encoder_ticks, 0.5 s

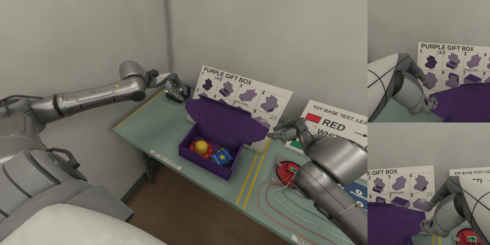R joints 38 34 -50 128 11 -76 103, 605 -14 231, 23 62 -75, 97 -24 10, 10, tips 15 32 134, 16 70 136, 7 47 80, -11 44 71. L joints 9 74 -16 121 60 -36 67, 611 366 230, 21 -63 -75, -97 -20 -10, 11, tips 15 -31 134, 17 -69 135, 7 -47 81, -11 -44 72. Torso joints 759. Base. Head 33 46. Camera 123 46 660, 58 38 -72, 54 -84 0
2479,2438,1483,3502,2174,1180,3216,10,15,32,134,16,70,136,7,47,80,-11,44,71,2151,2895,1871,3422,2730,1640,2815,11,15,-31,134,17,-69,135,7,-47,81,-11,-44,72,759,0,0,2048,2423,2567

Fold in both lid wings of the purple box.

2506,2434,1496,3451,2239,1213,3188,10,16,32,134,17,70,135,7,47,80,-11,44,71,2177,2862,1849,3414,2687,1587,2865,11,15,-31,134,16,-70,136,7,-47,81,-11,-43,72,759,0,0,2048,2423,2567
